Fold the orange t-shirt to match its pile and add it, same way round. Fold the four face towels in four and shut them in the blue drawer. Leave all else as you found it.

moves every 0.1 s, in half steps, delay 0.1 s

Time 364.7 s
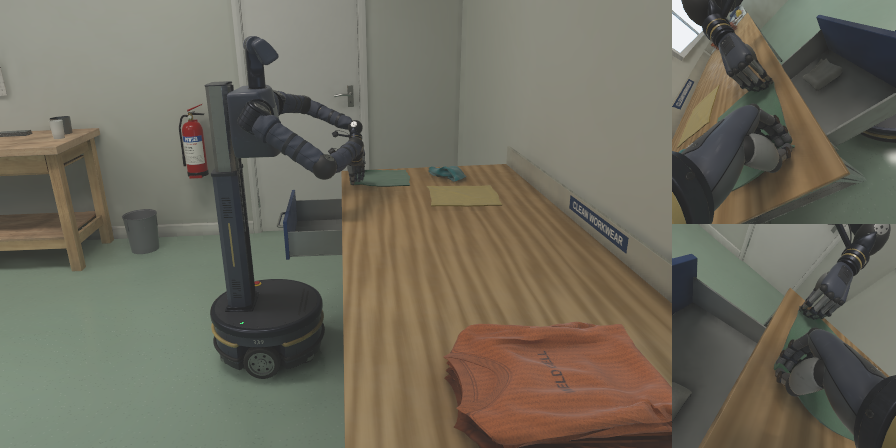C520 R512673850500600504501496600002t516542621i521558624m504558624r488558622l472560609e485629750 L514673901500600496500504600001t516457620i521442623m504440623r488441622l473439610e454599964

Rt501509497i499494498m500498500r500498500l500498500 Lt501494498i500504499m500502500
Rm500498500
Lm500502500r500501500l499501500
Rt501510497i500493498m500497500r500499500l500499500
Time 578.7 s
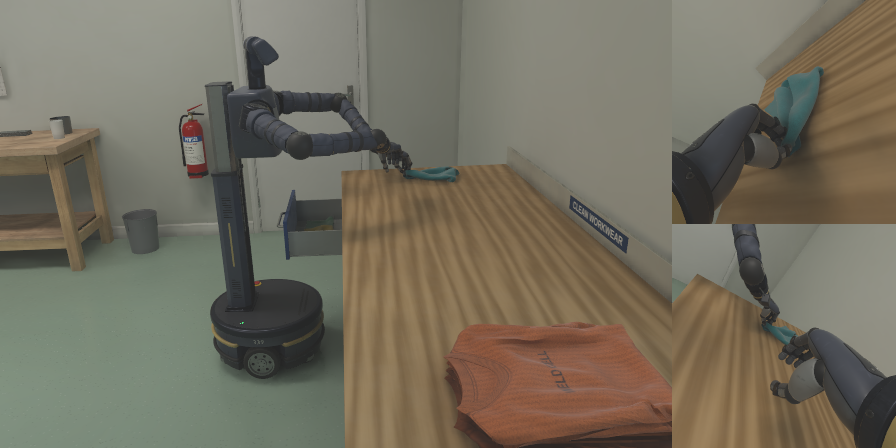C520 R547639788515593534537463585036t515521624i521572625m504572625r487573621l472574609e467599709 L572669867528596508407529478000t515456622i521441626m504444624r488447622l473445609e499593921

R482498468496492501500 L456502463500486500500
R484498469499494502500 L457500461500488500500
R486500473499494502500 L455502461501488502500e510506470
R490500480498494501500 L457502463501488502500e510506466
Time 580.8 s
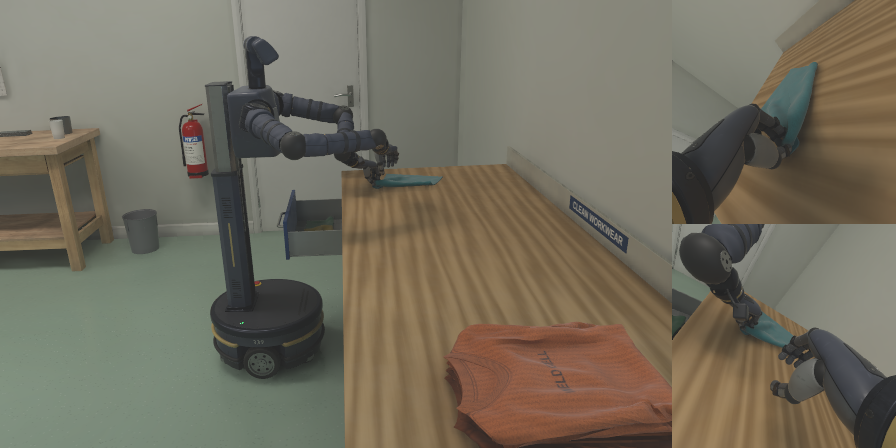C520 R542639778510594532529466589036t515521624i521572625m504572625r487573621l472574609e462598706 L536670834522596516420528446000t514456622i521441626m504443624r488447622l473445609e504604889

L493498496t501505500i500500499m500496500r500493500l499493500
L493498496t501510502i500498500m500496501r500492500l499492500
L494498495t501517502i500492500m500490501r500491500l500492500
L495498497t500511502i500495500m500496501r500495500l501495500
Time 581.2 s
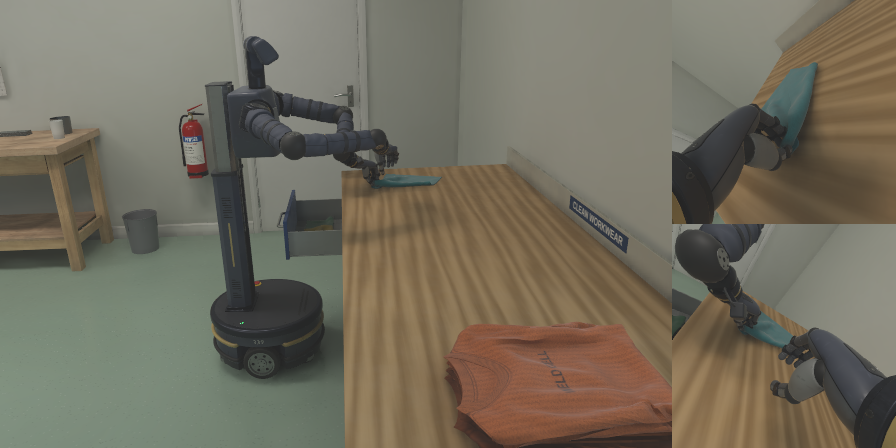C520 R542639778510594532529466589036t515521624i521572625m504572625r487573621l472574609e462598706 L534670833522596516420527446004t515460623i521441625m504441625r488442622l472440609e504604888

L495498497t500511501i500492500m500492500r500491500l500491500
L493498496t500503500i500498500m500498500r500496500l500495500
L489498493t500505500i500495500m500495500r500494500l500493500
L487496491
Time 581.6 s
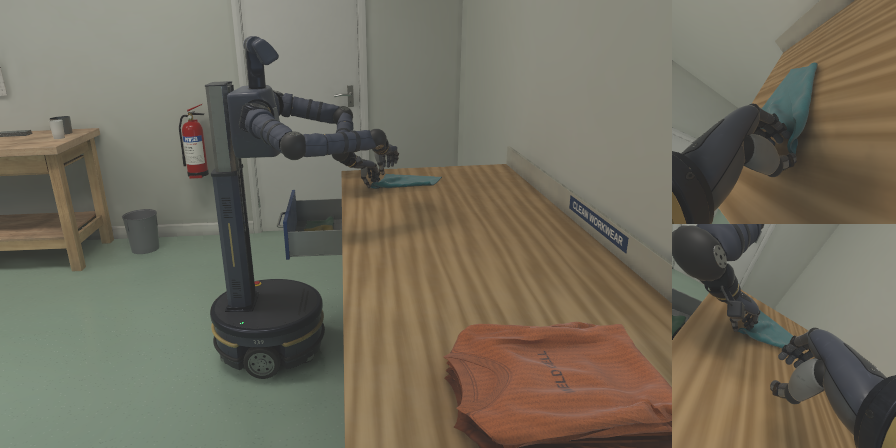C520 R542639778510594532529466589036t515521624i521572625m504572625r487573621l472574609e462598706 L533669833522596516420528446026t515474625i521433625m504433625r488433622l472431609e504604887

L491498492r500497500e496520499
Le490538509
L500500500e486548515
L499498502t500502500i500498500m500498500r500498500l500498500e483550513
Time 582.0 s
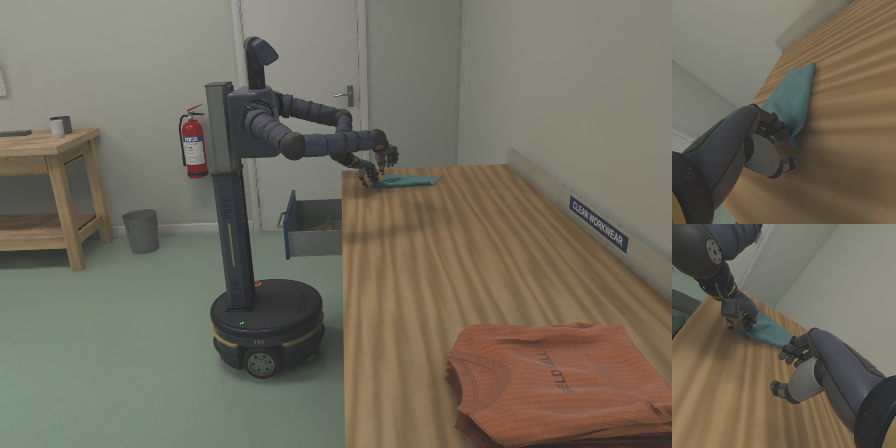C520 R542639777510594532529466589036t515521624i521572625m504572625r487573621l472574609e462599706 L531669831522596516420527446032t515477625i521430625m504430626r488429622l472427609e502609887

L492490500500504500500e489530512
L486478496500508500500e500500508
L487460498498514501500e509474516
L490448503499522502500e511466530
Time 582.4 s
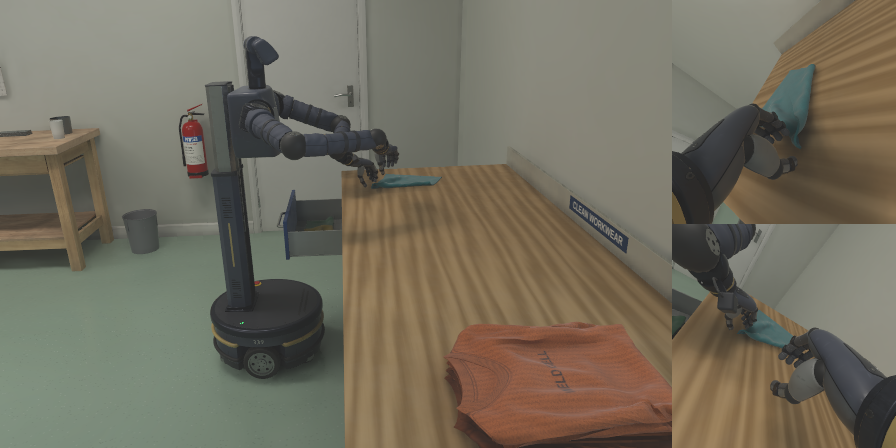C520 R542639778510594532529466589036t515521624i521572625m504572625r487573621l472574609e462599706 L530667831522596515419527449035t515478625i521428625m504428626r488427622l472425609e500615890

L496454507501528502500e509464537
L500472513501530504500
L505482517501532504500
L506486521503534503500
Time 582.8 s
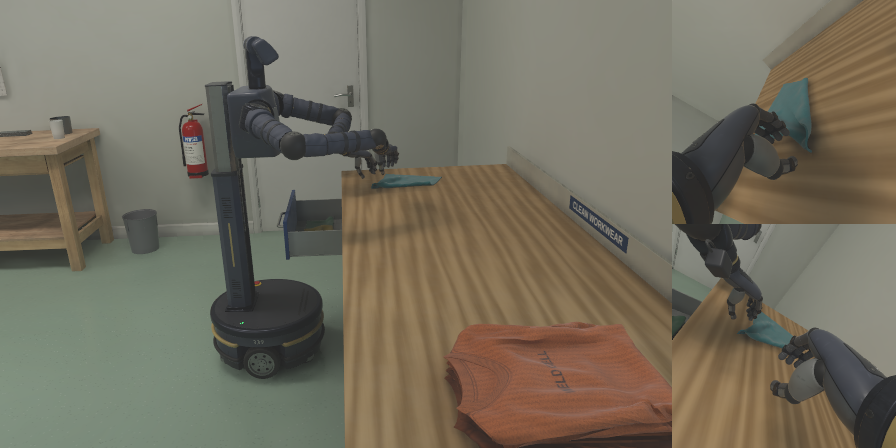C520 R542639778510594532529466589036t515521624i521572625m504572625r487573621l472574609e462599706 L529658832523597511410526465035t515478625i521428625m504428626r488427622l472425609e502607898

L508486527503534503500
L510486533503534503500
L511486536503532503500e486464571
L514488540502532501500e480464573
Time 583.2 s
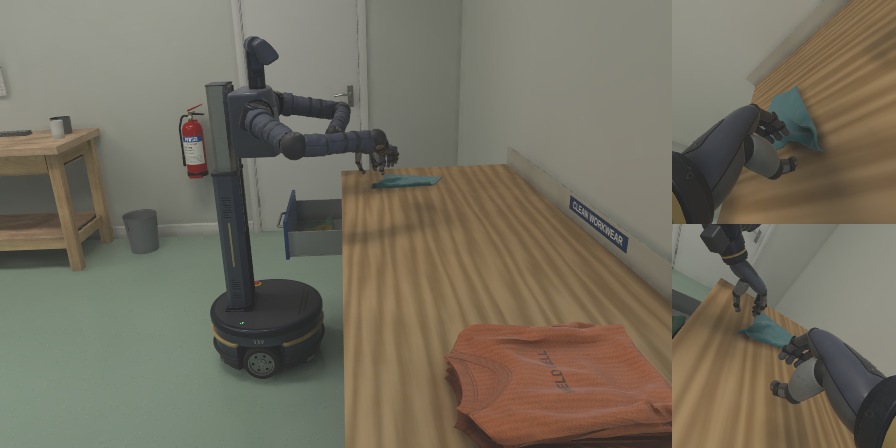C520 R542639778510594532529466589036t515521624i521572625m504572625r487573621l472574609e462599706 L530655837523597507403524490035t515478625i521428625m504428626r488427622l472425609e501601912

L515490542501534502500
L515490542501534504500
L515492543503534503500
L515494543503534503500
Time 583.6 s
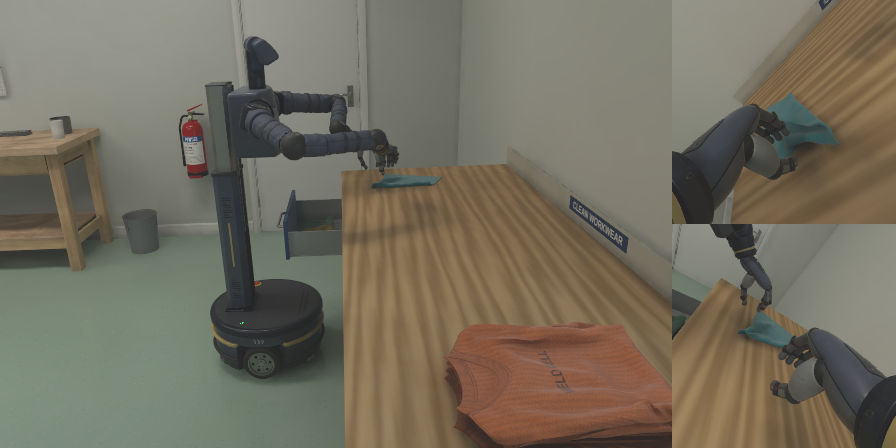C520 R542639778510594532529466589036t515521624i521572625m504572625r487573621l472574609e462599706 L534652846523597503404522515035t515478625i521428625m504428626r488427622l472425609e495594928

R499500504 L517494541503534503500
R498502513498500501500 L516494539503532503500e460474556
R495502525496498501500e509488503 L518496538501532504500e461470545
R494504535496498501500e512492507 L517498537501534504500
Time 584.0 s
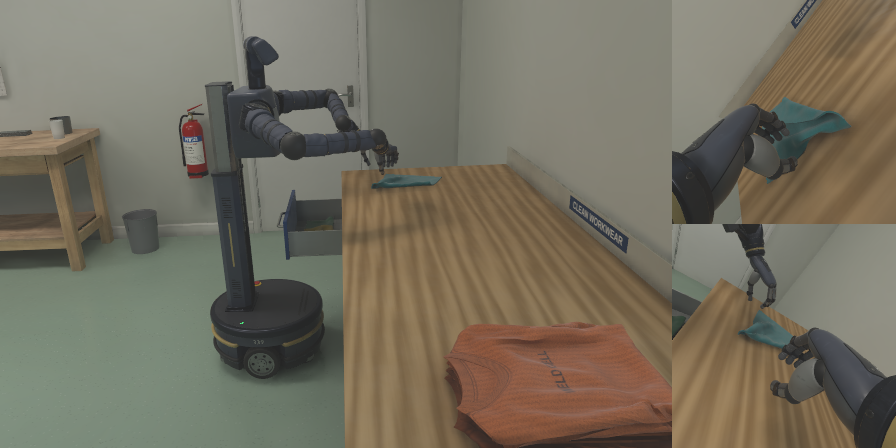C520 R542639779510594532529467590036t515521624i521572625m504572625r487573621l472574609e463599707 L537651855521598500410519540035t515478625i521428625m504428626r488427622l472425609e486589942

R494506543494500502500e518496511 L514498531502534501500
R493510546492500502500e521496513 L512500528504534499500
R493508546494498502500e523492514 L514502527504534499500
R493510546494498502500e524496516 L514502527504532499500
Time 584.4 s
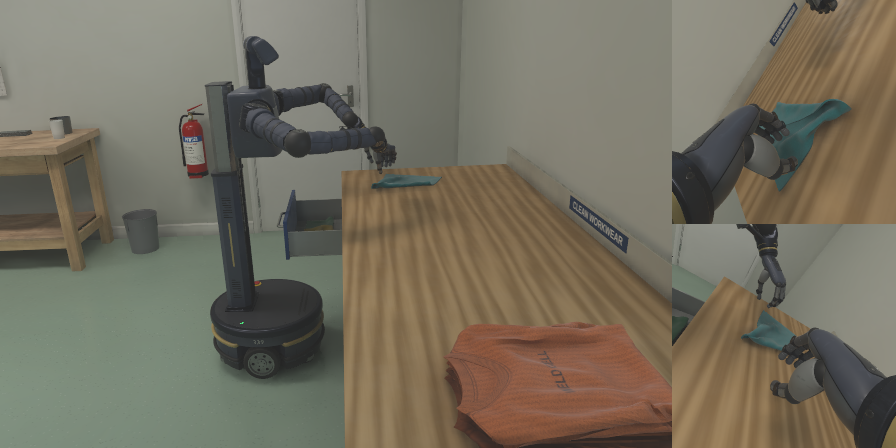C520 R541641788508596528529471591036t515521624i521572625m504572625r487573621l472574609e466597709 L540651862519598498423517562035t515478625i521428625m504428626r488427622l472425609e480583948

R494510548494498502500 L512502526504534499500
R493512546492498502500 L512504526504534499500
R494512542494500502500 L513504523503530497500
R495512539494500502500 L515506521503528497500e503488495
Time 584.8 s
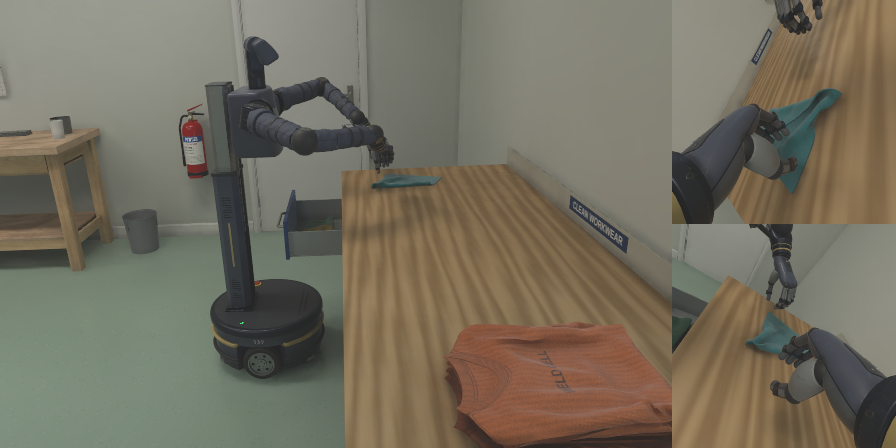C520 R539643797506597523528476593036t515521624i521572625m504572625r487573621l472574609e472596713 L543652868519598495442515580035t515478625i521428625m504428626r488427622l472425609e478575949

R496512537494498502500 L515506521504528499500e495526510
R498514540494498502500 L513508523504532499500
R499516544494500502500 L512512526503534497500
R497516545494500502500 L513512523503534497500
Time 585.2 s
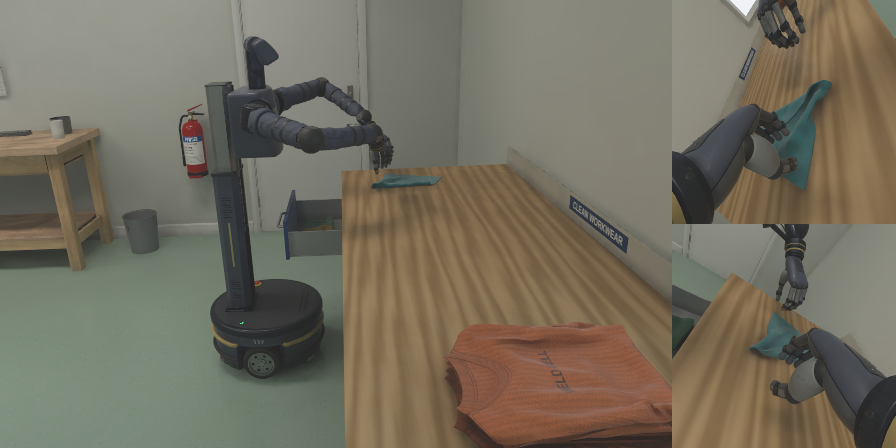C520 R538646806505598519528481594036t515521624i521572625m504572625r487573621l472574609e477596717 L546653872520598494461514591035t515478625i521428625m504428626r488427622l472425609e478579950

R496516543492500502500 L515512521504534499500
R498520540492500502500e528490529 L515512521504536499500
R498522540494502502500 L515514521503534497500
R498524542494502500500 L517516520503534497500
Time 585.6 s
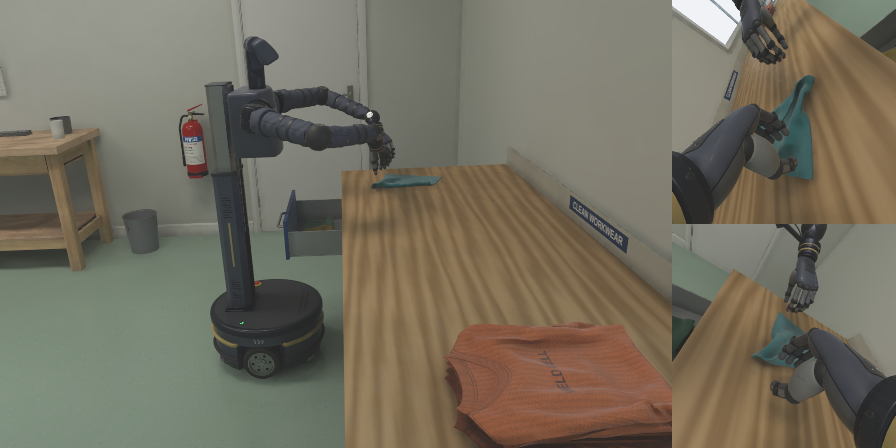C520 R537650815503599513528486595036t515521624i521572625m504572625r487573621l472574609e483595724 L549656877519598491485512598035t515478625i521428625m504428626r488427622l472425609e478588950

R498524542494502500500 L517518520503534497500
R498526540494502502500 L517518520503534497500
R498528536494502502500 L516518518504532499500e526512469
R500526534494502502500 L513518515504530499500e524508470
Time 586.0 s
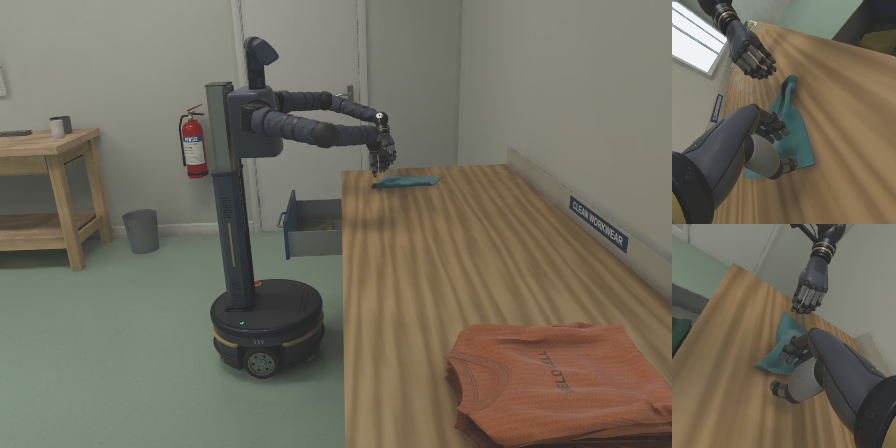C520 R537656824502600509530491595036t515521624i521572625m504572625r487573621l472574609e488595731 L553659882519598488511510599035t515478625i521428625m504428626r488427622l472425609e482594945

R498522528494502502500 L512514511503524497500
R499514519 L507512510504516499500
R500506513 L504506505502510499500
hold
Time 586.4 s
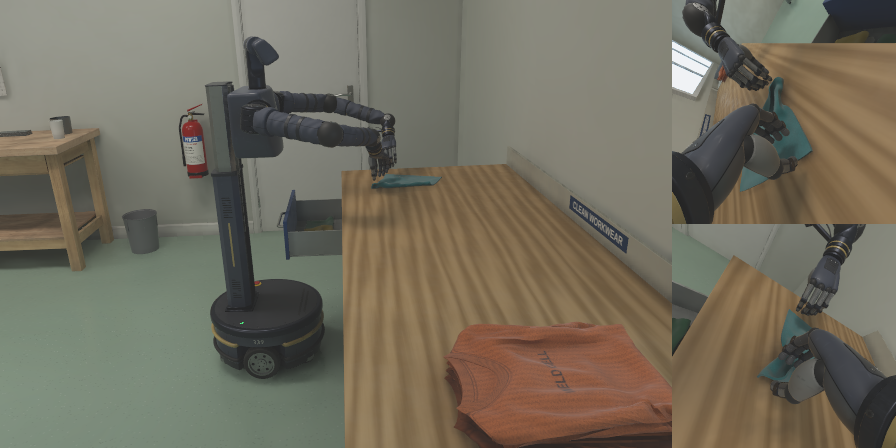C520 R537660830501600505531495595036t515521624i521572625m504572625r487573621l472574609e492596737 L555663885517598487529507595035t515478625i521428625m504428626r488427622l472425609e487596940

L500500500
hold
hold
R501508498499500496500 L501506498
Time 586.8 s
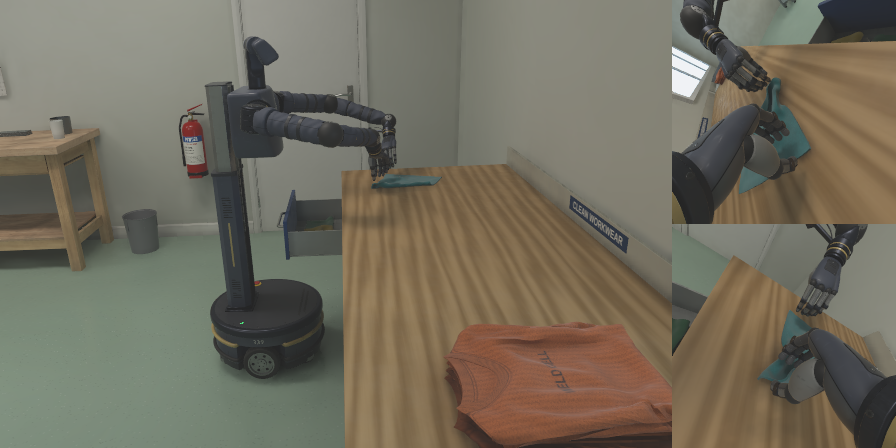C520 R537661831501600505531495595036t515521624i521572625m504572625r487573621l472574609e492596738 L555663885517598487531507595035t515478625i521428625m504428626r488427622l472425609e488596939

R500520494498500492500 L500514494
R498536488497502484500 L499526490
R500544485498502480500e493508490 L499532490
R498538488499500484500e493508492 L500528492
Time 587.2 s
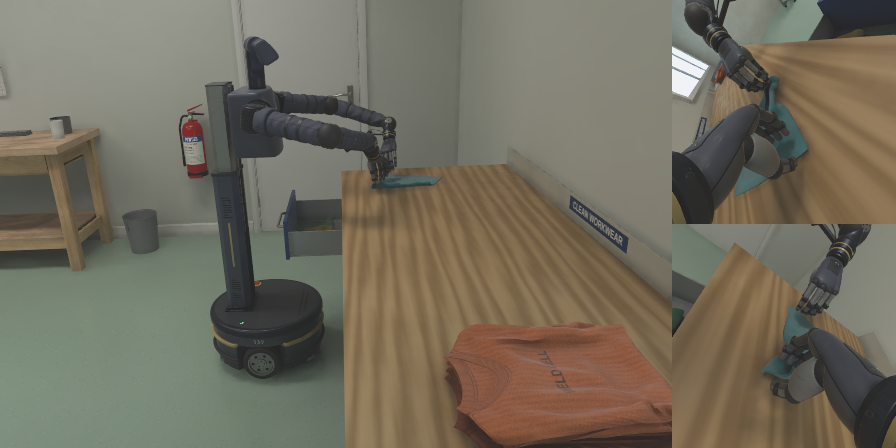C520 R537667829510599503531494595036t515521624i521572625m504572625r487573621l472574609e491597737 L555667883517598487531507595035t515478625i521428625m504428626r488427622l472425609e488598938

R500524494500500487500 L500518494
R499516498 L499514496
R499512498 L498512501
R500508500 L500508500
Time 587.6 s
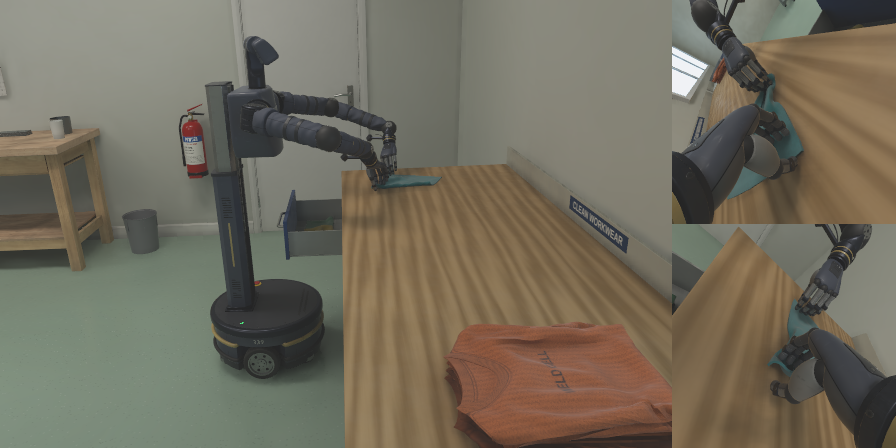C520 R537672828517598504531491595036t515521624i521572625m504572625r487573621l472574609e490599735 L555671882517598487531507595035t515478625i521428625m504428626r488427622l472425609e489600936

R500506500t500501500i500499500r500497500l500497500 L500504500t500498500m500501500r500503500l500503500
R500506500t501506499i500497499m500498499r500494500l500494500 L499504498i500502500r500502500l500502500
R501506502t501511498i500495499m500497499 L499504496t500496500i500504500m500503500r500503500l500503500
R501506504t501515497i500492499m500496499 Lt501493499i500503500r500505500l500505500
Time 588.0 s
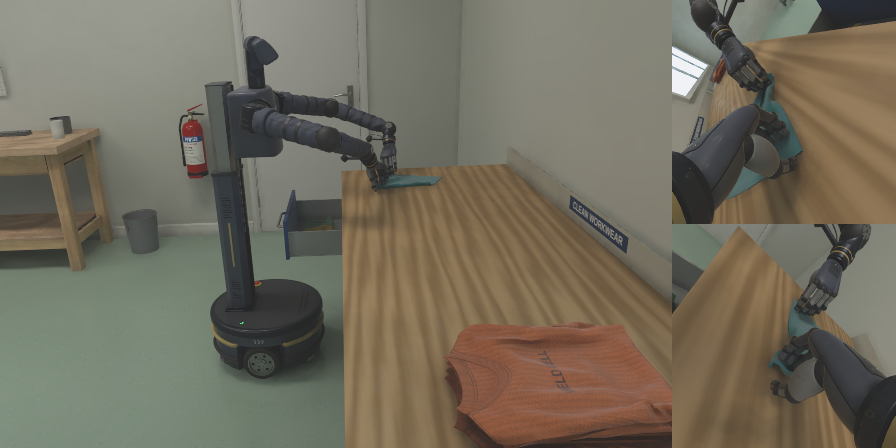C520 R538672828517598504531491595032t515524624i521571625m504571625r487569621l472570609e490600735 L555672882518598487531507595034t514478625i521429625m504429626r488429622l472427609e489601936

R501504504t501510498i500494499r500498500 L499502496t502486497i500506499m500504499r500505500l500505500
R501504504t501509498i500493499m500496500r500498500l500498500 L498502494t502481495i500509498m500505498r500505500l500505500
R501504504t499494503i500500501m500499501 L498502494t501487497i500507499r500503500
Rt499493503i500499501m500497501 L499502496t500498500i500502500m500502500r500503500l500503500
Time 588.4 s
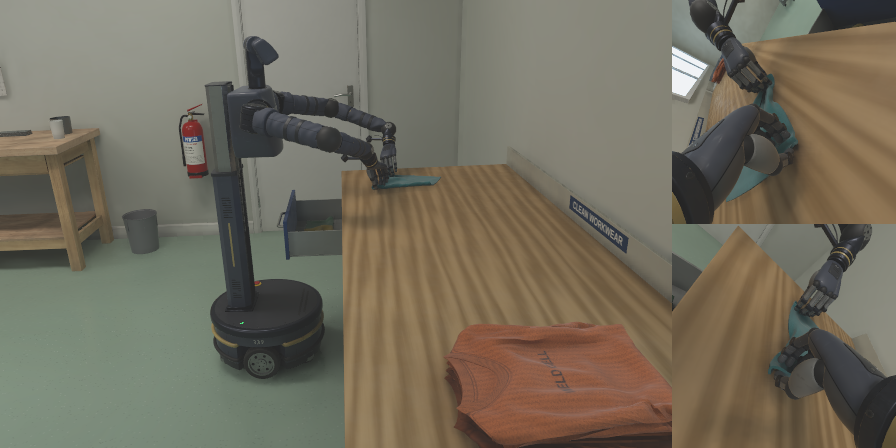C520 R538672829517598504531491595013t516537621i521565624m504567624r487565621l472568609e491600736 L555672881517598487531507595013t516463621i521436624m504434624r488435622l472433609e489601936

R502504501t499496501i500501500m500501500r500498500l500497500 L499502496t500504502l500503500
R503504503t501509497i500497499m500497499r500496500l500496500 L499502496t500503501m500501500r500503500
R503504503t501511497i500496499 L499502496i500501500m500502500l500502500
R501504504t500500502i500500502m500497501 L500500494t500499500r500502500
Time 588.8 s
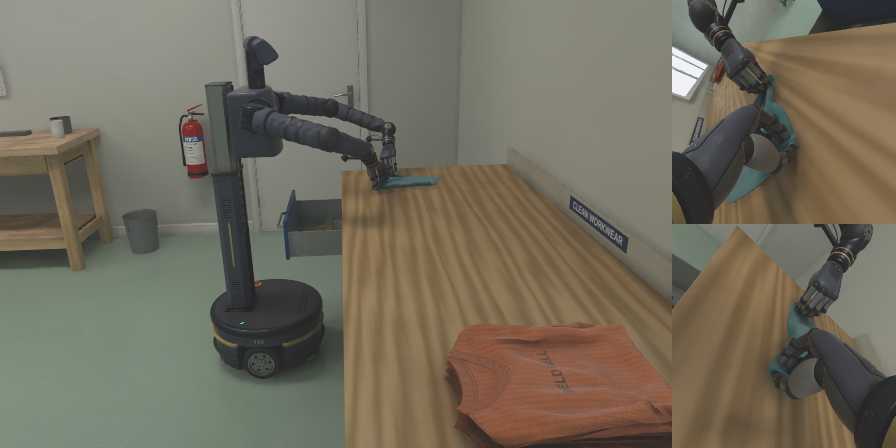C520 R538672830517598504531491595013t516536622i521562624m504565624r487562621l472564609e491600737 L554672880517598487531507595012t516464622i521437624m504435624r488438622l472436609e489601936

R501504504t499496503i500500502m500497501r500497500l500497500 L500500494t500497499i500501500m500502500
R503504503t499496502i500500501m500497501 L498502494t500495499i500502500m500502500r500501500l501501500
R503504503t500502500i501498501m500496500r500496500l500496500 L499502496t500499500i500500501m500501500r500501500l501502500
R504506505t500503500i501498501m500495500 L499502496
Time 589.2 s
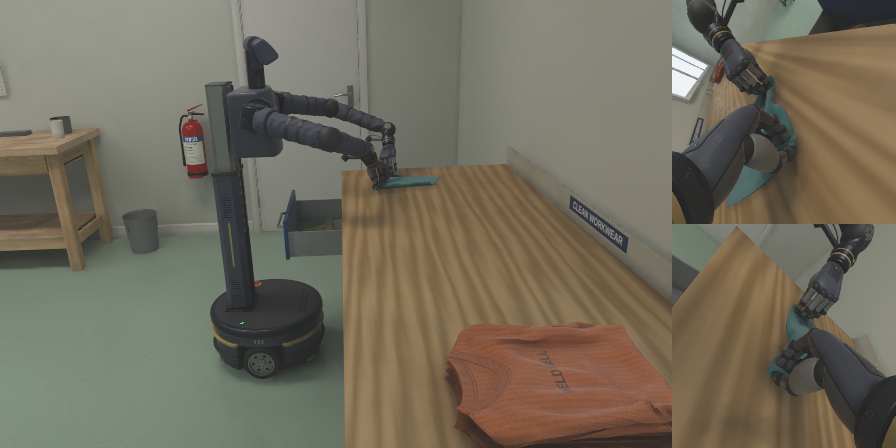C520 R538672831517598504531491595010t515535624i520559624m504561625r487559621l472561609e491601738 L554672879518598487531507595008t516462622i521440624m504438624r488440622l472437609e489601936

Ri500498501 Lt500499500i501500500m500501500r500502500l500502500
R501506502t500506499i500501500m500499500r500496500l500497500 L501502498t500497500i500501500m500502500
Rt501513496i500497499m500497499r500496500l500496500 Lt501495499i500502499
Rt502518493i500494497m500496498r500496500l500496500 Lt501493498i500503499m500502499r500501500l500501500
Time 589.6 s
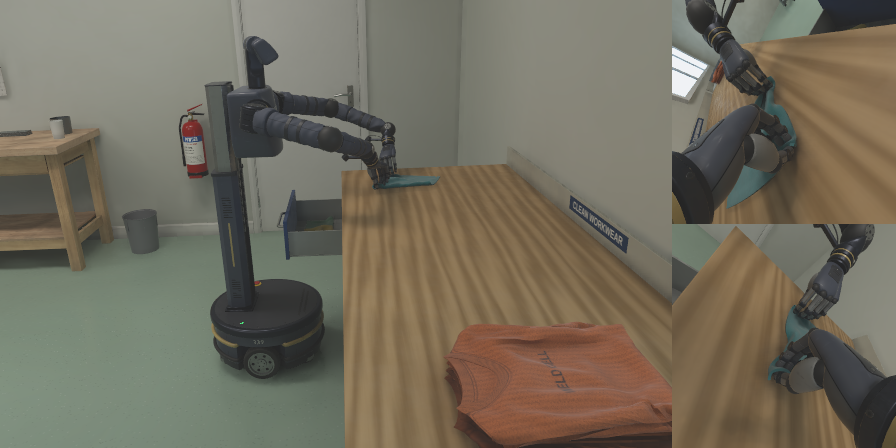C520 R539672832517598504531491595002t515539624i521555624m504557625r487555622l472558609e492601739 L554672879517598487531507595007t515462623i521440624m504439624r488442622l473440609e489601936

Ri500494498 Lt501492497i500505499m500503499r500501500l500502500
Lt501494498i500504499
Rt501515494 Lt500499500i500501500m500500501r500501500
Lt500497500i500502500m500501501r500501500
Lt500499500i500501500
Lt500496499i500503500r500501500l500501500
L500502500t500493498i500504499m501503499r500502500
Lt501492497i500505499
Lt501490497i500506498m500503499l500501500
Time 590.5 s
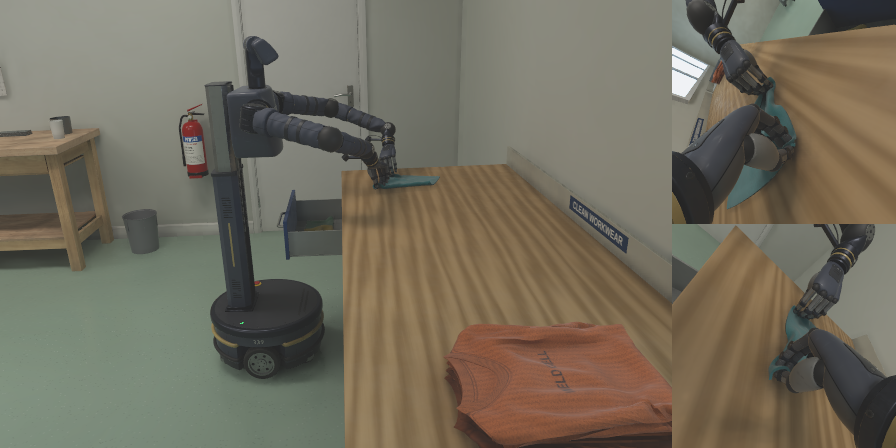C520 R539672831517598504531491595000t516541624i521555624m504555624r487552621l472554609e492601739 L554672878517598487531507595004t516460623i521441625m504442625r488445622l472442609e489601936

Lt501488496i499507498m500503499r500501500
Lm500504499l500501500
Lt501488495i499508497l500501500
R500504500 Lt501487495r500501500l500501500
R499500498501498502500 L502494499499498502500l500501500
R500492494502496501500 L500484500497496503500
R500478487505492503500i499493498 L498470501493494506500t501490496i500507498e497484509
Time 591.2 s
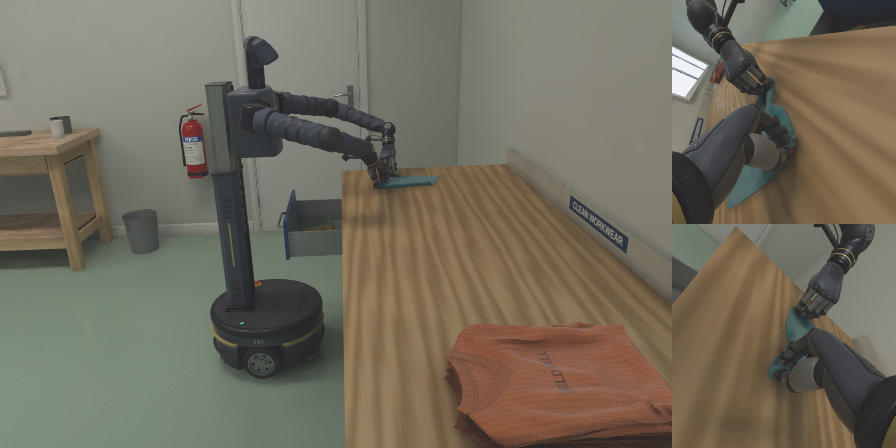C520 R539672831517598504530491595000t516541624i521556624m504555624r487552621l472554609e492600738 L554672878517598487530508595002t515459623i520441625m504443625r488446622l472444609e489601936

R499464482509490503500 L494458502490492509500t500495498i500505499m500502499
R496454480512488505500 L488452502489490512500t500497499i500504499m500501499
R494452481514486504500m500497499r500499500l500499500 L484450501488492510500
R491450484516488504500 L477450501488492510500
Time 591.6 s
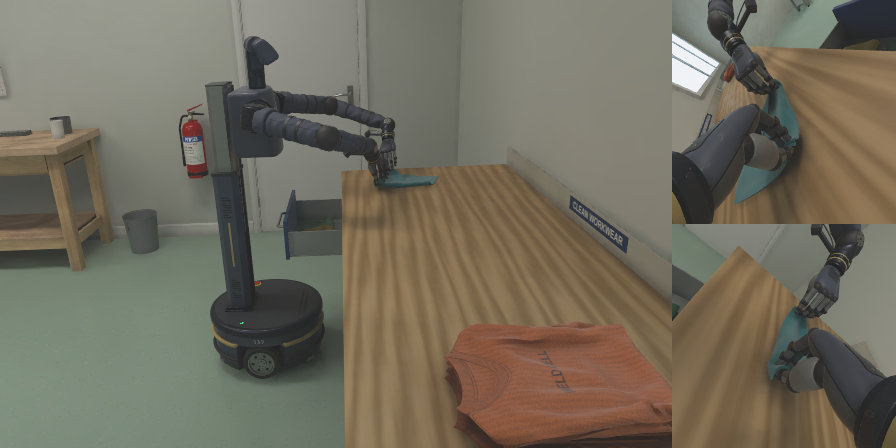C520 R538665828514598511524486596000t515542623i521556625m504555624r487552621l472554609e489599733 L552664878511598481524515596003t515460623i521441625m504443625r488446622l472445609e487598939

R487452485515488502500e478502469 L471454500488492508500
R483452486513488502500 L465456500488494508500e472482533
R481452487513490502500 L461456501488494508500
R479452487515490502500 L460456499488492508500
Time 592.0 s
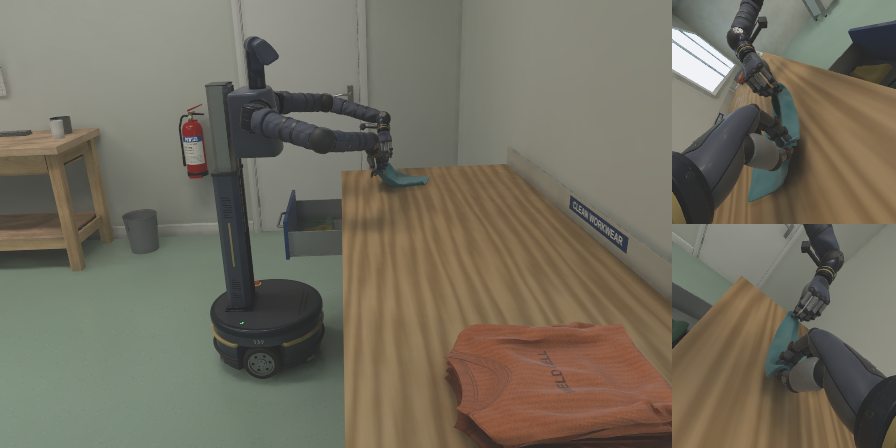C520 R536654825511597523515475596000t516542623i521556625m504555624r487552621l472553609e485599727 L546653878507596473518525595003t515460623i521441625m504442625r488447622l472445609e482595946

R479452485516490504500 L460458498488492508500t501495499
R478454488514490504500i500492497 L460456499490494507500t501496499
R479454487511490503500 L462454499490494507500
R480454489507492502500 L464454498492494507500
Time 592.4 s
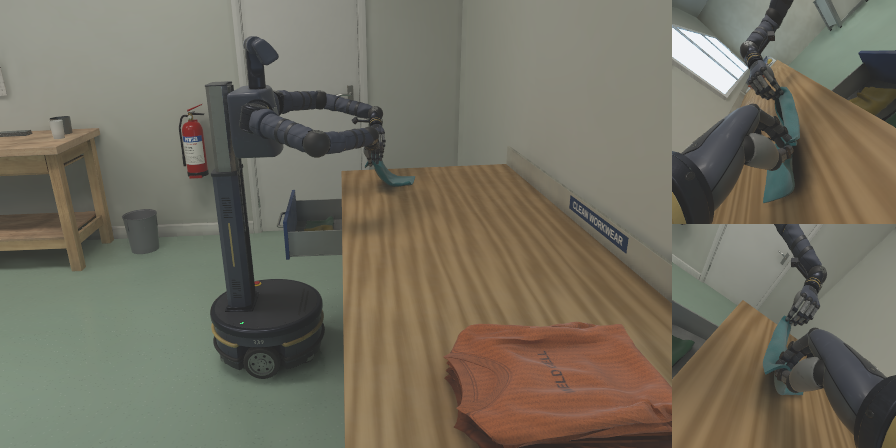C520 R531644823507594534509465593000t516542623i521556625m504555624r487552621l472553609e480601721 L537644878504594466511534593003t515460623i521441625m504442625r488447622l472445609e474592953

R478454490504496501500 L465456496
R478454490502498501500e488476483 L467454495497498503500e476478518
R478454488502498501500e489476484 L467454495497498503500
R476452490502496501500e487478483 L467452495497498503500
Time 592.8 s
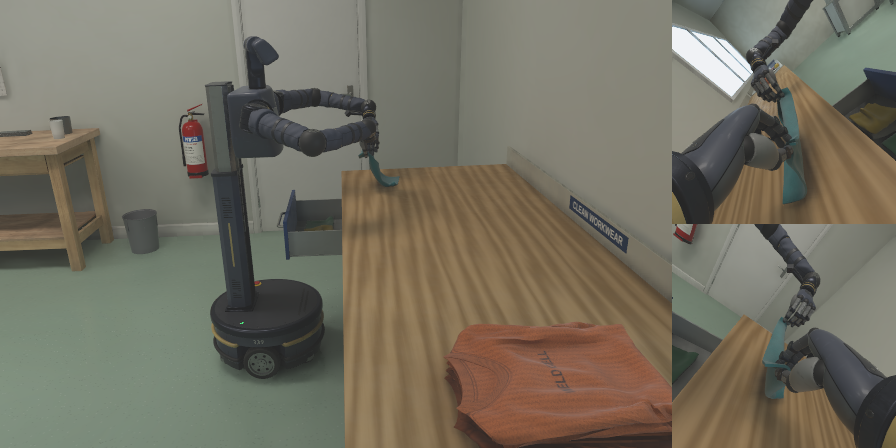C520 R526633821505592538505461592000t516543623i521556625m504555624r487552621l472553609e477598718 L530634877502592462506538592003t515460623i521441625m504443624r488447622l472445609e467589958

R476452490502496501500 L467454493
R476454490502496501500 L469454493499498502500
R476456490 L469454493497498503500
R476454490502498501500 L468452491496498501500m500501500
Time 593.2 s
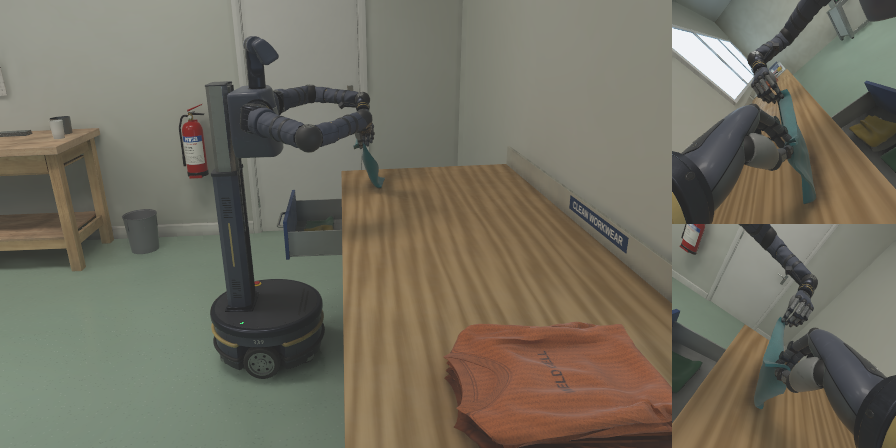C520 R521623818503591540503460591000t516543623i521557625m504555624r487552621l472553609e474594714 L522623875501592460504540592003t515460623i521441625m504443624r488447622l472445609e462585961

R474454491503496503500 L468452491496498501500
R474454491503496503500 L468452491497498503500
R474454491502496501500e485478486 L470452490
R475458493 L472456490499498502500
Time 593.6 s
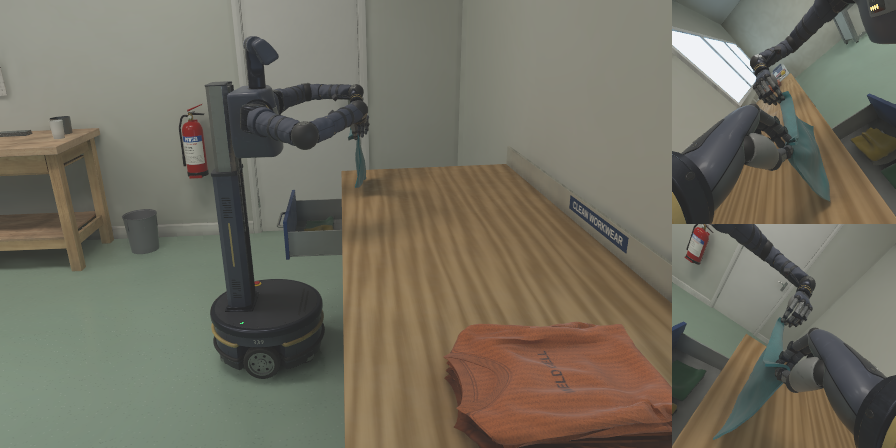C520 R515613816501591542502458591000t516543623i521557625m504555624r487552621l472553609e471591712 L515613873500591458502542591003t515460623i521441625m504443625r488447622l472445609e457583964

R477464494502498501500 L476462490
R484474494 L483470493498498501500
R491484497 L490482495
R496492499 L495492497499500502500
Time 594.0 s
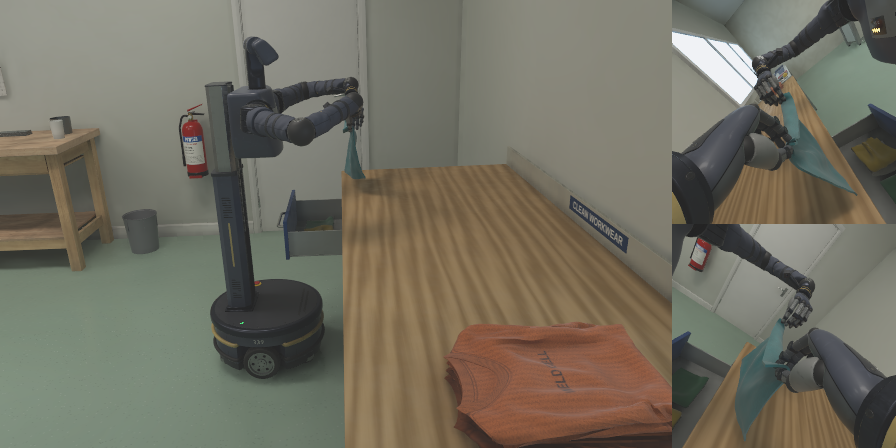C520 R511605815500590543501457590000t516543623i521557625m504555624r487552621l472553609e469588709 L510604871500590457500543590003t515460623i521441625m504443625r488447622l472445609e455582965

L498498501
hold
hold
hold
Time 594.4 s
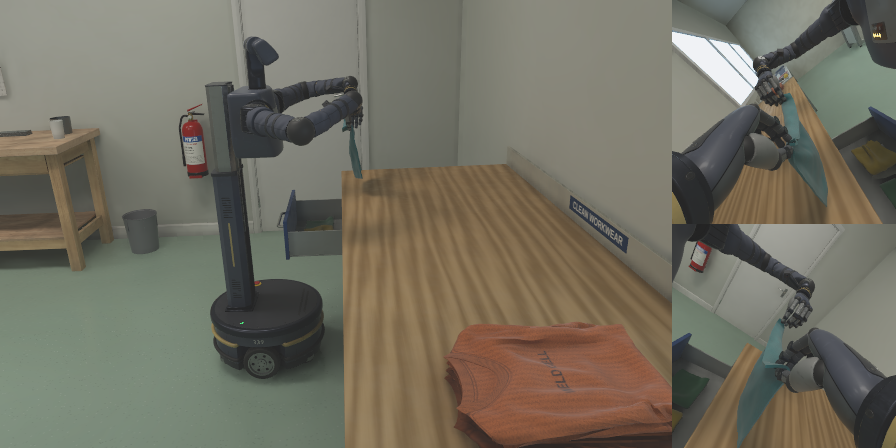C520 R510604815500590543501457590000t516543623i521557625m504555624r487552621l472553609e468587709 L510603871499590457500543590002t515460623i521441625m504443625r488447622l472445609e455582965

hold
hold
hold
hold
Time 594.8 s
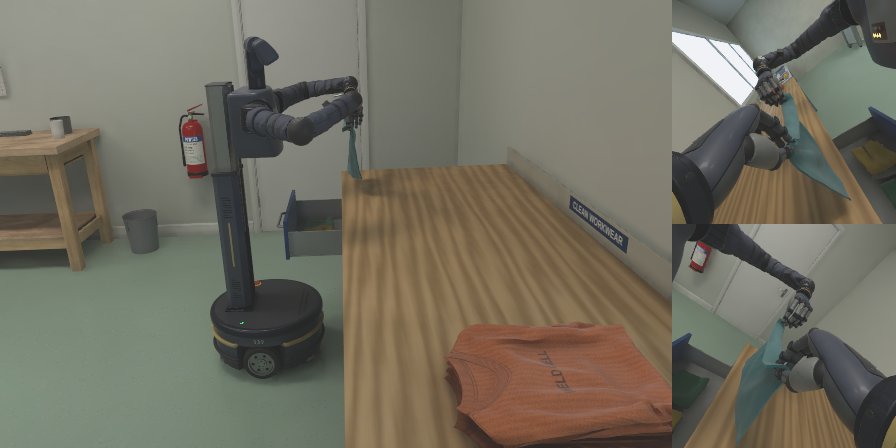C520 R510604815500590543501457590000t516543623i521557625m504555624r487552621l472553609e468587709 L510603871499590457500543590002t515460623i521441625m504443625r488447622l472445609e455582965

hold
hold
hold
hold
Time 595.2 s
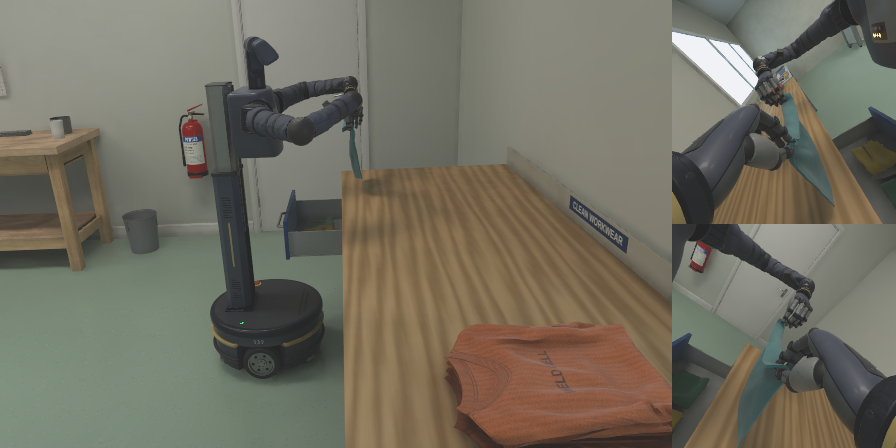C520 R510604815500590543501457590000t516543623i521557625m504555624r487552621l472553609e468587709 L510603871499590457500543590002t515460623i521441625m504443625r488447622l472445609e455582965

hold
hold
hold
hold
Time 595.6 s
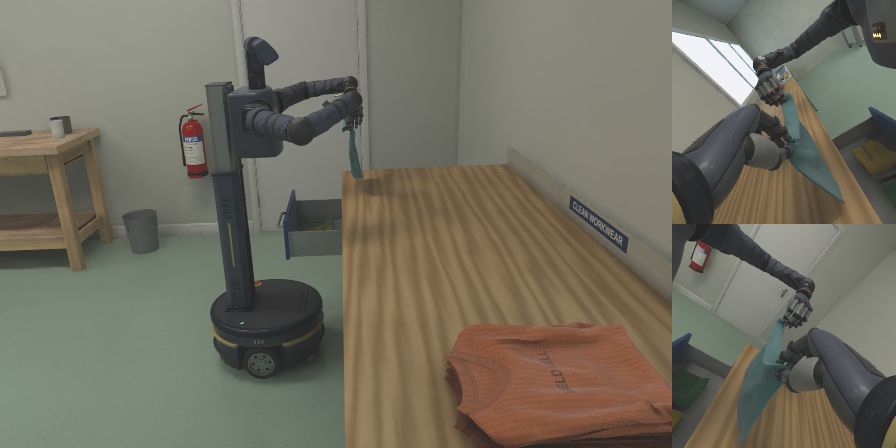C520 R510604815500590543501457590000t516543623i521557625m504555624r487552621l472553609e468587709 L510603871499590457500543590002t515460623i521441625m504443625r488447622l472445609e455582965

hold
hold
hold
hold
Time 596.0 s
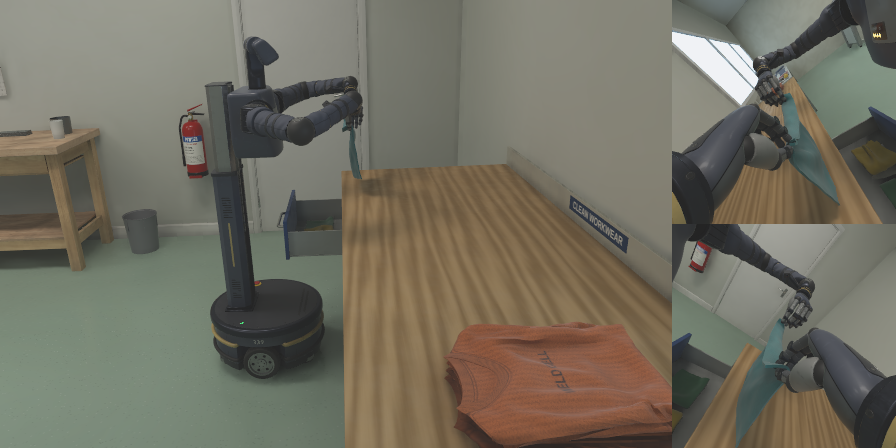C520 R510604815500590543501457590000t516543623i521557625m504555624r487552621l472553609e468587709 L510603871499590457500543590002t515460623i521441625m504443625r488447622l472445609e455582965

hold
hold
hold
hold
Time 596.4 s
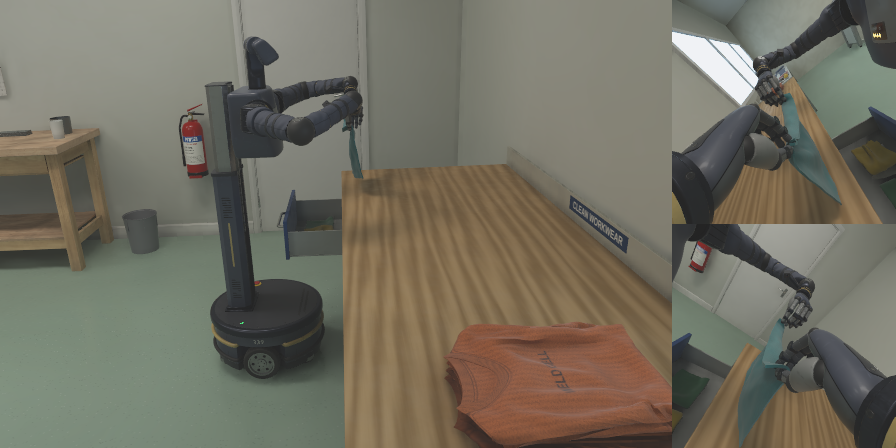C520 R510604815500590543501457590000t516543623i521557625m504555624r487552621l472553609e468587709 L510603871499590457500543590002t515460623i521441625m504443625r488447622l472445609e455582965

hold
hold
hold
hold
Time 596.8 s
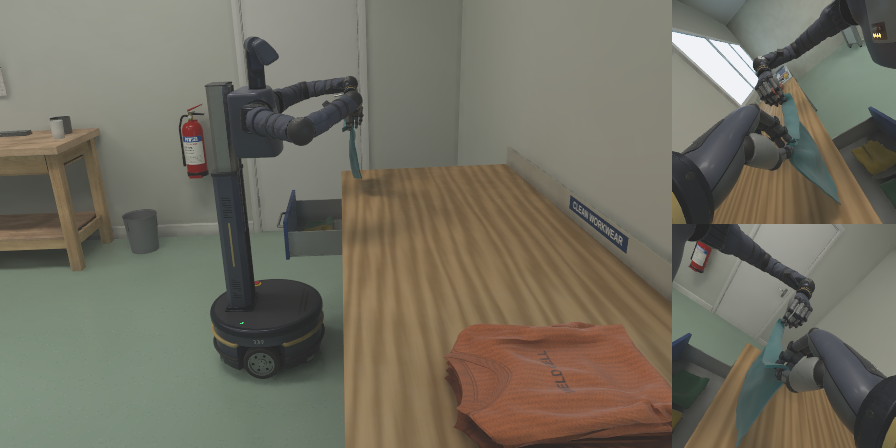C520 R510604815500590543501457590000t516543623i521557625m504555624r487552621l472553609e468587709 L510603871499590457500543590002t515460623i521441625m504443625r488447622l472445609e455582965

hold
hold
hold
hold
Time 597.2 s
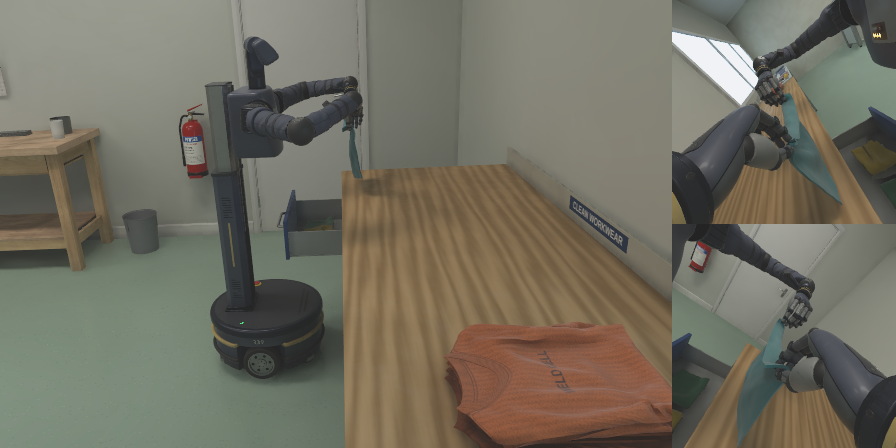C520 R510604815500590543501457590000t516543623i521557625m504555624r487552621l472553609e468587709 L510603871499590457500543590002t515460623i521441625m504443625r488447622l472445609e455582965

hold
hold
hold
hold
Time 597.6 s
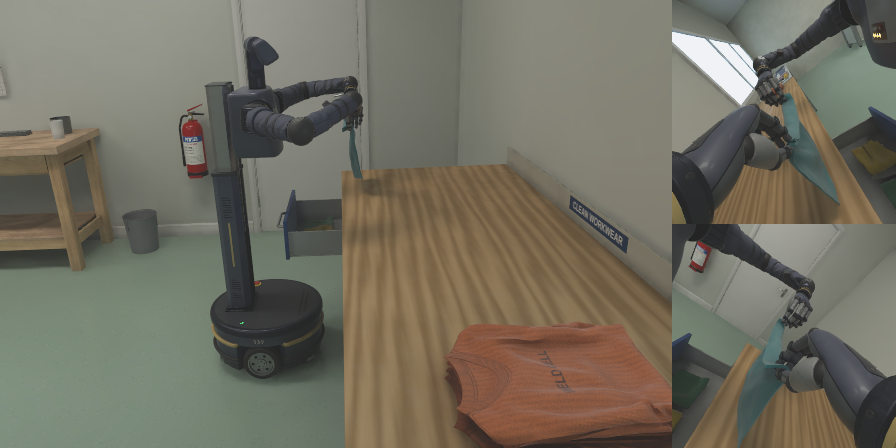C520 R510604815500590543501457590000t516543623i521557625m504555624r487552621l472553609e468587709 L510603871499590457500543590002t515460623i521441625m504443625r488447622l472445609e455582965

hold
hold
R496506499501498502500 L502506499e500496500
R489514499 L504512501e500496500
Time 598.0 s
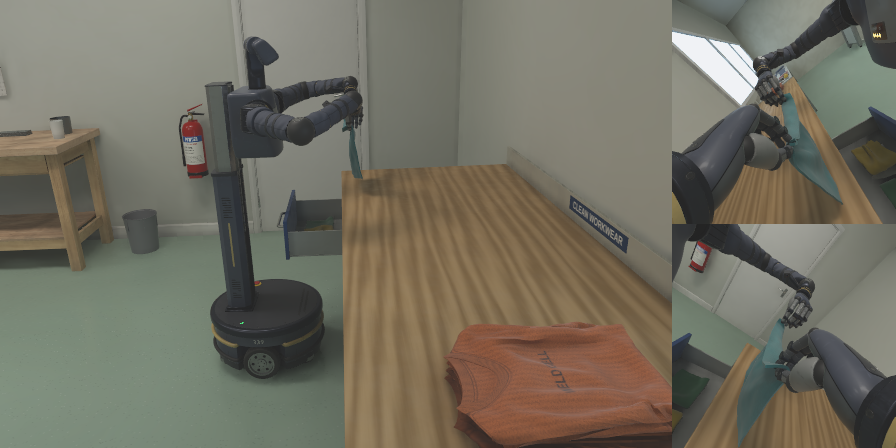C520 R510604815500590543501457590000t516543623i521557625m504555624r487552621l472553609e468587709 L510603871499590457500543590002t515460623i521441625m504443625r488447622l472445609e455582965

R487526498499498504500 L507522502
R485536498500496508500 L511530501
R487542500501494510500 L519536501
R494544500500496508500 L525538501
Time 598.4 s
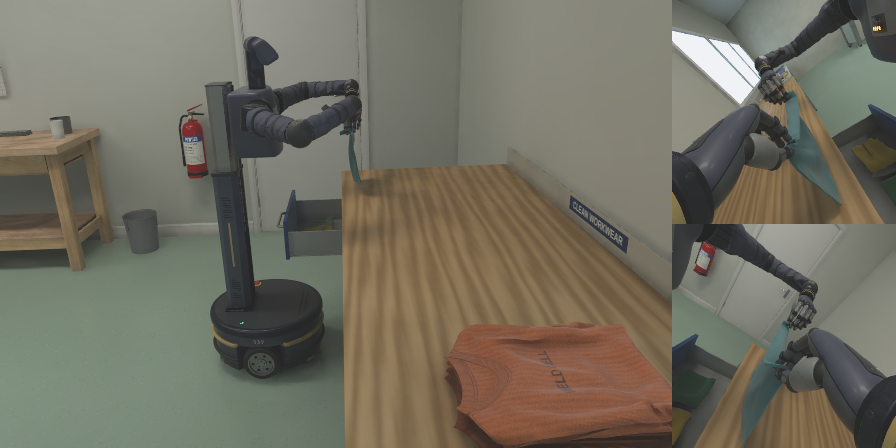C520 R507609815495590544500456590000t516543623i521557625m504555624r487552621l472553609e467590709 L511608871499590457500543590002t515460623i521441625m504443625r488447622l472445609e455582964

R502546499498496509500 L531536499502500499500
R508544500498496507500 L534532500
R521542500497498505500e514512512 L535530500503498497500
R531540499497498505500e520512517 L535528500503498497500
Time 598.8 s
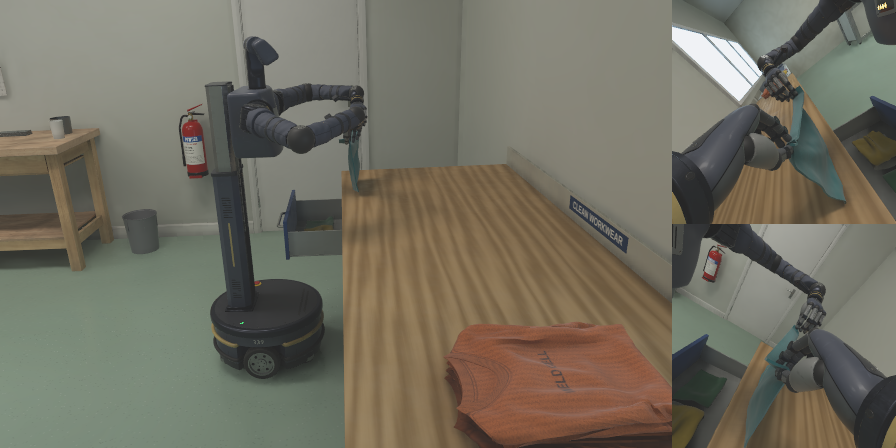C520 R507619815488590543500457590000t516543623i521557625m504555624r487552621l472553609e468595710 L518616871499590457500543590003t515460623i521440625m504444624r488447622l472445609e460584962

R535536500498498501500e520512517 L535528500503498497500
R537532499497502497500 L535530500503498497500
R539526499496504493500 L535528500505498496500
R542524500496504493500 L534528500
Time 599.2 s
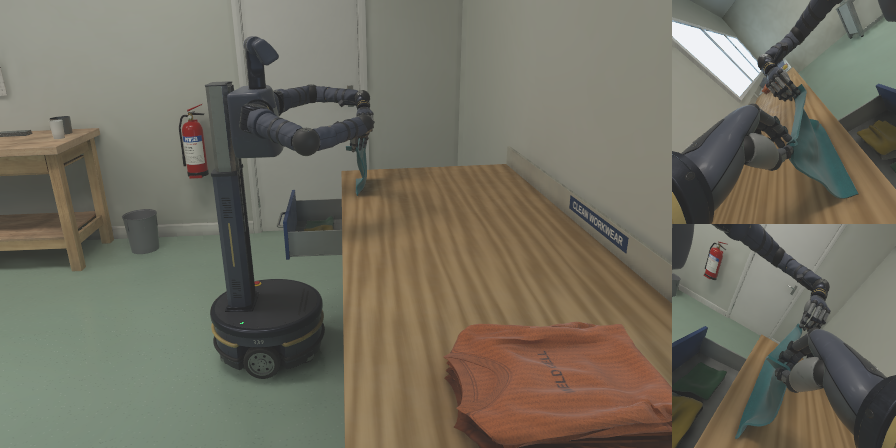C520 R515627815487590541500458591000t516543623i521557625m504555624r487552621l472553609e472597713 L526622871502591460500540591003t515460623i521440625m504444624r488447622l472445609e465586960

R542522500496502493500 L535528500503500497500e524502484
R544522499496502493500 L535528500503500495500e523498485
R544524499495504491500 L535528500505498494500e519502486
R542526500495504491500 L534530500505498496500
